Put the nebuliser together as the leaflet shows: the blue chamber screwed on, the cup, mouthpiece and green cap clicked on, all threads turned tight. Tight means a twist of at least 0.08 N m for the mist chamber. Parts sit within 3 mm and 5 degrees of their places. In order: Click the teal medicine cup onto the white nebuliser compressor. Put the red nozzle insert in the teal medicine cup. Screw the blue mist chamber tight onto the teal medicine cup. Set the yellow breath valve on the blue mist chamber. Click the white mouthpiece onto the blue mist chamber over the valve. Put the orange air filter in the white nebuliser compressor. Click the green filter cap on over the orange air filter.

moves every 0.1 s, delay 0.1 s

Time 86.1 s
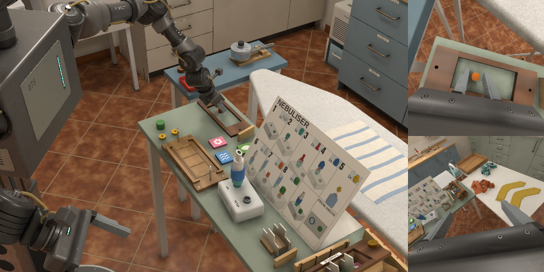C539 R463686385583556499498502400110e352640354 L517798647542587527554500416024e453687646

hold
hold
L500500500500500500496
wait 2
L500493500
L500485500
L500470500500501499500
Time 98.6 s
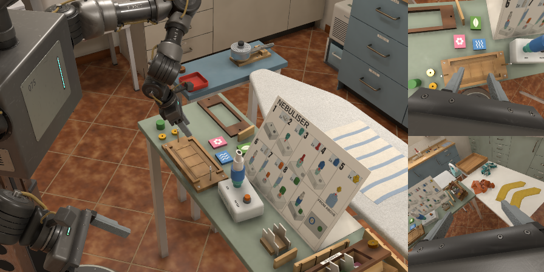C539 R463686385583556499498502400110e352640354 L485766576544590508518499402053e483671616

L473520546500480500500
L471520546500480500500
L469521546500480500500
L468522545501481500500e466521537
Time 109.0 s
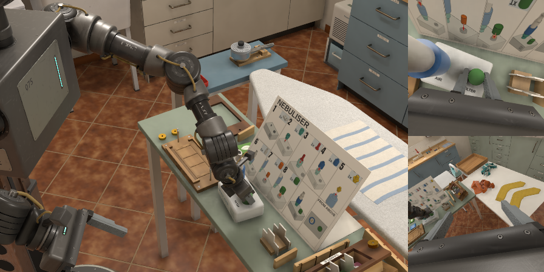C539 R462686385583556499498502400110e352640354 L534787515539589523550500414033e487688543

L502512501
L502507501
L501504500
L500501500
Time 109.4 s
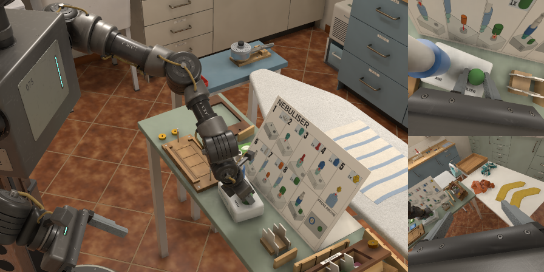C539 R463686385583556499498502400110e352640354 L534787515539589523550500414033e487688543

L500500500
hold
hold
hold
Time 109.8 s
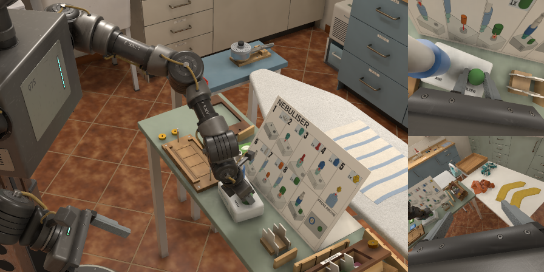C539 R463686385583556499498502400110e352640354 L534787515539589523550500414033e487688544

hold
L500500500500500501519
hold
hold
hold
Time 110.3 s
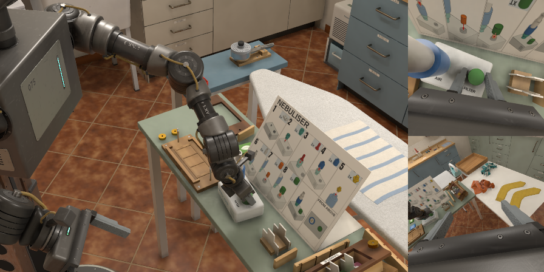C539 R463686385583556499498502400110e352640354 L534787515539589523550500414052e487688543

L499497500
L498492499
L495485496
L491476492
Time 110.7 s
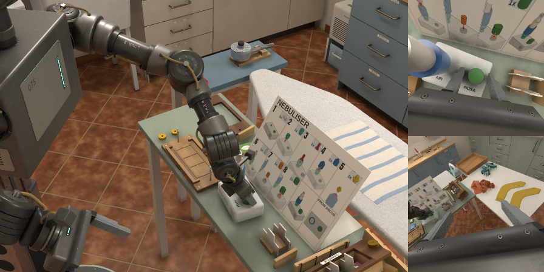C539 R463686385583556499498502400110e352640354 L534785515538589523550500414052e487687544

L484473483
L476475472
L471481463500500500500
L470483459e488487464
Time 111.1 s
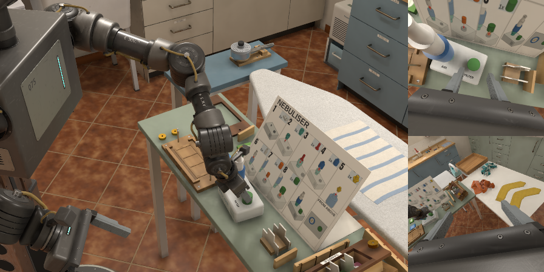C539 R463686385583556499498502400110e352640354 L528776508539589522550500414052e488681541

L471485462e487486464
L474487467e487489469
L480491475e489495477
L487493483e491496483
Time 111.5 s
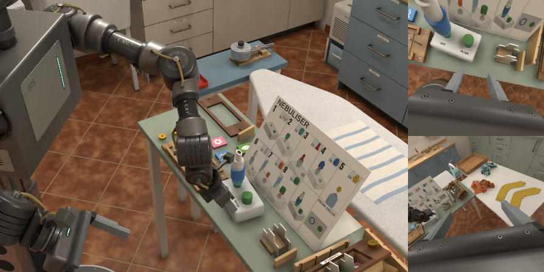C539 R463686385583556499498502400110e352640354 L516769493539589522550500413052e483676528

L493497492
L497499496
hold
L500500500
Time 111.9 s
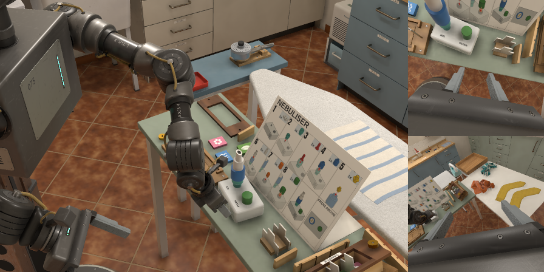C539 R463686385583556499498502400110e352640354 L512767488539589523550500414052e481675523

hold
hold
hold
hold
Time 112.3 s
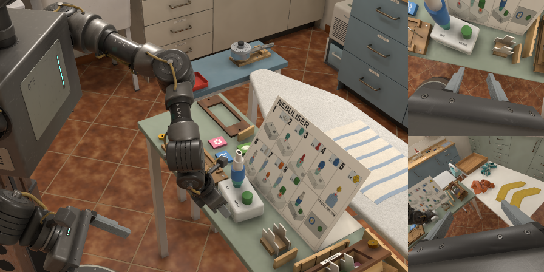C539 R463686385583556499498502400110e352640354 L512767488539589523550500414052e481675523

hold
hold
hold
hold
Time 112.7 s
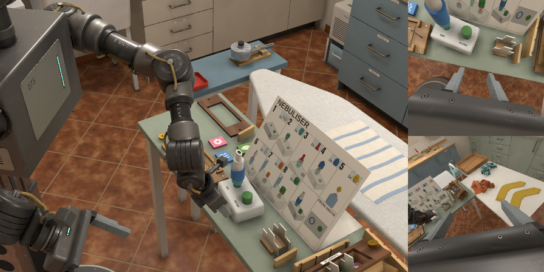C539 R463686385583556499498502400110e352640354 L512767488539589523550500414052e481675523

done
